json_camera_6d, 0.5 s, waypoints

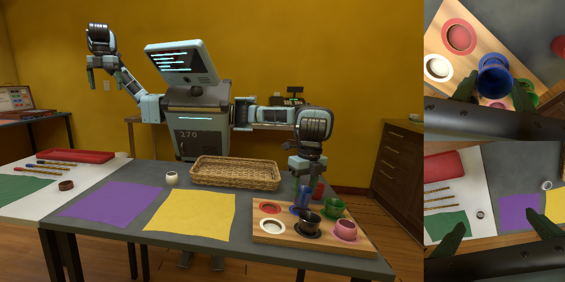R -446 -229 894, -1 96 27, 99 5 -12, 110. L 294 164 682, -1 96 28, 95 -8 31, 58. Base. Camera 435, 1 -96 -27
{"right": {"position": [-0.446, -0.229, 0.894], "rotation": [0.129, -0.269, 0.954, 0.992, 0.046, -0.121], "gripper": 0.110}, "left": {"position": [0.294, 0.164, 0.682], "rotation": [-0.320, -0.267, 0.909, 0.947, -0.081, 0.310], "gripper": 0.058}, "base": [0.000, 0.000, 0.000]}

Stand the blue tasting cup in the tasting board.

{"right": {"position": [-0.446, -0.230, 0.894], "rotation": [0.129, -0.269, 0.954, 0.992, 0.047, -0.121], "gripper": 0.110}, "left": {"position": [0.294, 0.172, 0.683], "rotation": [-0.322, -0.264, 0.909, 0.947, -0.080, 0.311], "gripper": 0.051}, "base": [0.000, 0.000, 0.000]}
